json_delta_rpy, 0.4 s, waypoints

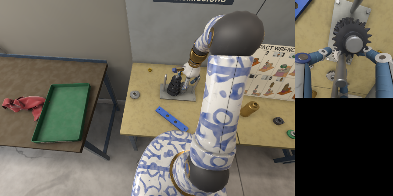R 517 3 797, -1 5 -100, 97 -23 -2, 62, tips 0 -39 146, 33 19 146, -34 19 147. Base. Camera 7 159 1453, 50 6 -86, 12 -99 0

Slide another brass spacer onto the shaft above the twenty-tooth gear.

{"arm": {"position": {"x": -0.6, "y": 0.1, "z": 47.5}, "rotation": {"roll": 0.0, "pitch": -0.1, "yaw": -0.5}, "grip": 0.33, "thumb": {"thumb_x": 0.0, "thumb_y": 7.3, "thumb_z": -1.0}, "index": {"index_x": -7.9, "index_y": -5.1, "index_z": -1.0}, "middle": {"middle_x": 9.5, "middle_y": -5.0, "middle_z": -2.0}}, "base": {"forward": -0.1, "left": 0.2, "turn_left": 0.0}}
